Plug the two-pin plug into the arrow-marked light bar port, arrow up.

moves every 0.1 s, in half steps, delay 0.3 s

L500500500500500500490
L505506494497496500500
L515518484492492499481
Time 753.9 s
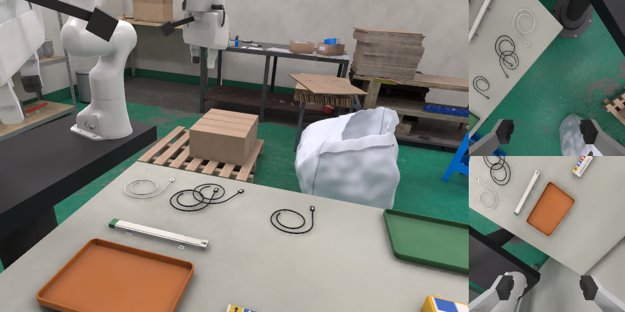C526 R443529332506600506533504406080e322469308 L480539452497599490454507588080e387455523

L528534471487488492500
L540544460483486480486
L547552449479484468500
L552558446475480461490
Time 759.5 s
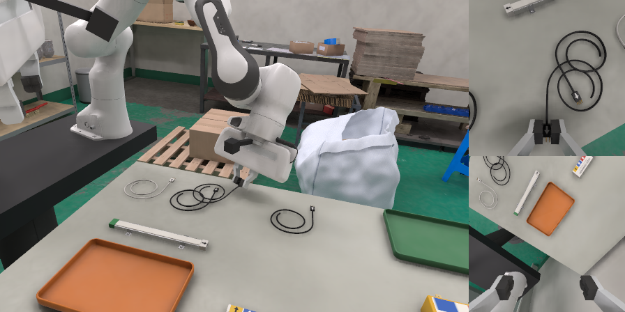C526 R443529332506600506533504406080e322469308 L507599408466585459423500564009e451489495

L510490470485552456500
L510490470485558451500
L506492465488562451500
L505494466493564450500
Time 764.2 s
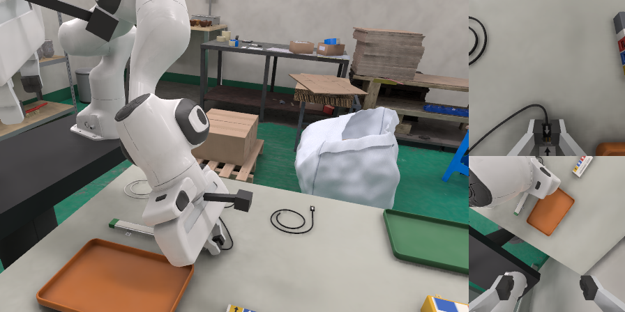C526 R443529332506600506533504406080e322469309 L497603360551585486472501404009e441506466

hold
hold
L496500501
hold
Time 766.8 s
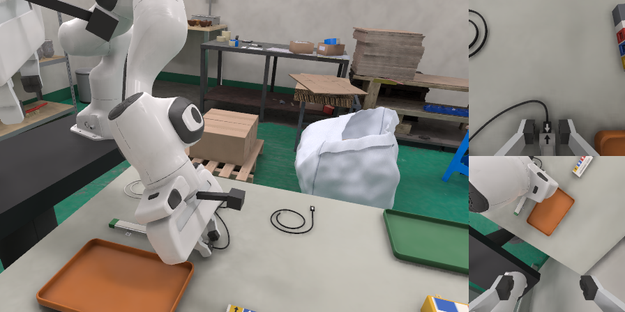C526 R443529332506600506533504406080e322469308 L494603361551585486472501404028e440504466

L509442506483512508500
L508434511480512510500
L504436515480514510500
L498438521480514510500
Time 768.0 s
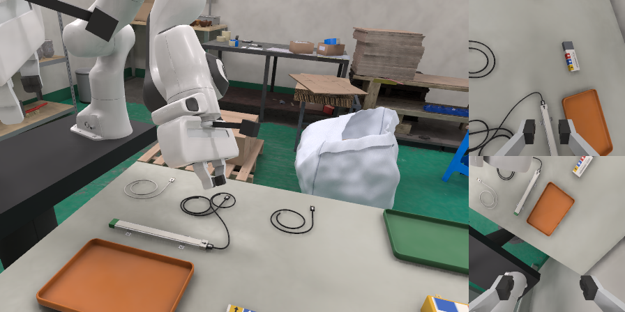C526 R443529332506600506533504406080e322469308 L494575368532580450454467418028e445486487

L500500500
hold
hold
hold
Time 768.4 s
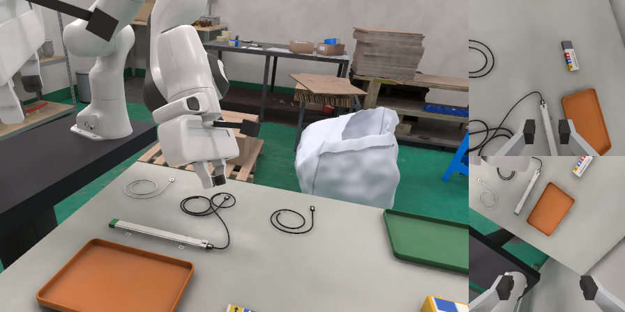C526 R443529332506600506533504406080e322469309 L494575368531580449454466418028e445487488

hold
hold
hold
hold
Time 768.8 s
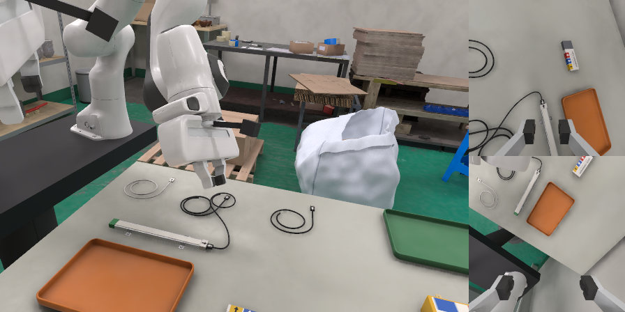C526 R443529332506600506533504406080e322469309 L494575368531580449454466418028e445487488

hold
hold
hold
hold
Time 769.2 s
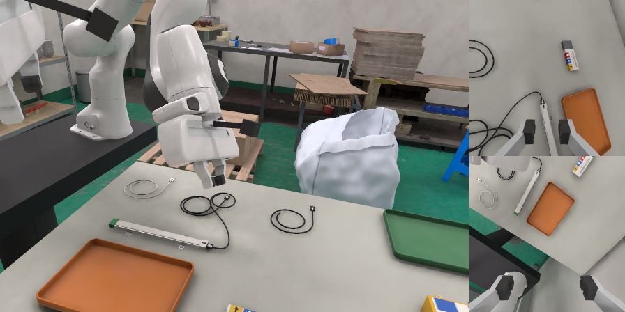C526 R443529332506600506533504406080e322469309 L494575368531580449454466418028e445487488

done
